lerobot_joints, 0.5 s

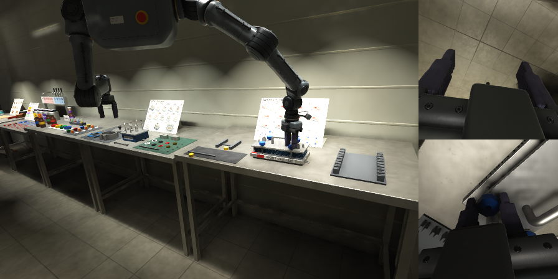R joints -43 44 25 65 -52 -18 -83, 62 -656 104, 0 0 -100, 90 43 0, 34. L joints -12 2 13 114 19 -104 -48, 342 360 259, 0 0 -100, -29 -96 0, 94. Torso joints 761. Base. Camera -1034 -328 505, 95 6 -30, 4 -100 -8
{"right_j1.pos": -42.6, "right_j2.pos": 44.1, "right_j3.pos": 25.0, "right_j4.pos": 64.9, "right_j5.pos": -52.1, "right_j6.pos": -18.0, "right_j7.pos": -83.4, "right_grip.pos": 37, "left_j1.pos": -12.0, "left_j2.pos": 2.1, "left_j3.pos": 12.7, "left_j4.pos": 114.3, "left_j5.pos": 19.1, "left_j6.pos": -103.8, "left_j7.pos": -47.8, "left_grip.pos": 100, "t1.pos": 760.8, "forward.pos": 0.0, "left.pos": 0.0, "turn_left.pos": 0.0}

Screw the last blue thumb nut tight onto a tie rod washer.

{"right_j1.pos": -42.4, "right_j2.pos": 44.6, "right_j3.pos": 24.5, "right_j4.pos": 64.3, "right_j5.pos": -52.0, "right_j6.pos": -17.5, "right_j7.pos": -84.3, "right_grip.pos": 40, "left_j1.pos": -12.0, "left_j2.pos": 2.1, "left_j3.pos": 12.7, "left_j4.pos": 114.3, "left_j5.pos": 19.1, "left_j6.pos": -103.8, "left_j7.pos": -47.8, "left_grip.pos": 100, "t1.pos": 760.9, "forward.pos": 0.1, "left.pos": 0.0, "turn_left.pos": 0.0}
